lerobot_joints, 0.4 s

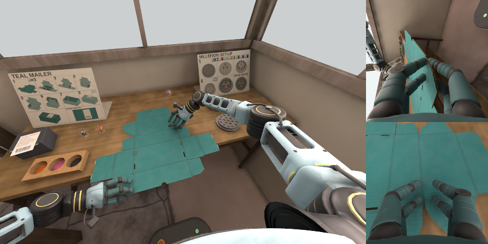R joints 75 28 -92 52 130 -58 11, 608 -86 830, 6 69 -72, 100 -9 0, 20, tips 19 -18 131, 19 18 131, -19 18 131, -19 -18 131. L joints 33 84 -78 122 155 -30 -108, 326 149 819, 15 -89 -43, -16 41 -90, 0, tips 19 7 130, 19 -7 131, -19 -8 131, -19 6 131. Torso joints 649. Base. Camera 129 -20 1350, 67 -18 -72, -26 -97 0
{"right_j1.pos": 75.1, "right_j2.pos": 27.7, "right_j3.pos": -92.0, "right_j4.pos": 51.9, "right_j5.pos": 129.7, "right_j6.pos": -58.3, "right_j7.pos": 11.4, "right_grip.pos": 18, "right_thumb_x.pos": 18.5, "right_thumb_y.pos": -18.2, "right_thumb_z.pos": 131.3, "right_index_x.pos": 18.6, "right_index_y.pos": 18.1, "right_index_z.pos": 130.9, "right_middle_x.pos": -18.6, "right_middle_y.pos": 17.9, "right_middle_z.pos": 131.1, "right_ring_x.pos": -18.6, "right_ring_y.pos": -18.1, "right_ring_z.pos": 131.1, "left_j1.pos": 33.3, "left_j2.pos": 84.3, "left_j3.pos": -78.1, "left_j4.pos": 121.6, "left_j5.pos": 154.5, "left_j6.pos": -30.3, "left_j7.pos": -108.1, "left_grip.pos": 0, "left_thumb_x.pos": 18.5, "left_thumb_y.pos": 7.2, "left_thumb_z.pos": 130.5, "left_index_x.pos": 18.6, "left_index_y.pos": -7.5, "left_index_z.pos": 130.5, "left_middle_x.pos": -18.6, "left_middle_y.pos": -8.2, "left_middle_z.pos": 130.7, "left_ring_x.pos": -18.6, "left_ring_y.pos": 6.2, "left_ring_z.pos": 130.7, "t1.pos": 649.2, "forward.pos": 0.0, "left.pos": 0.0, "turn_left.pos": 0.0}

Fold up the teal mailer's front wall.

{"right_j1.pos": 74.7, "right_j2.pos": 27.3, "right_j3.pos": -92.0, "right_j4.pos": 51.2, "right_j5.pos": 129.7, "right_j6.pos": -58.3, "right_j7.pos": 10.9, "right_grip.pos": 18, "right_thumb_x.pos": 18.6, "right_thumb_y.pos": -18.2, "right_thumb_z.pos": 130.7, "right_index_x.pos": 18.6, "right_index_y.pos": 18.5, "right_index_z.pos": 131.3, "right_middle_x.pos": -18.6, "right_middle_y.pos": 18.8, "right_middle_z.pos": 131.3, "right_ring_x.pos": -18.6, "right_ring_y.pos": -18.5, "right_ring_z.pos": 131.3, "left_j1.pos": 39.3, "left_j2.pos": 84.6, "left_j3.pos": -75.1, "left_j4.pos": 120.2, "left_j5.pos": 153.9, "left_j6.pos": -42.2, "left_j7.pos": -82.0, "left_grip.pos": 0, "left_thumb_x.pos": 18.4, "left_thumb_y.pos": -11.5, "left_thumb_z.pos": 119.9, "left_index_x.pos": 18.6, "left_index_y.pos": 20.4, "left_index_z.pos": 112.1, "left_middle_x.pos": -18.6, "left_middle_y.pos": 21.3, "left_middle_z.pos": 112.1, "left_ring_x.pos": -18.6, "left_ring_y.pos": -23.1, "left_ring_z.pos": 111.1, "t1.pos": 648.8, "forward.pos": -0.1, "left.pos": 0.1, "turn_left.pos": 0.0}
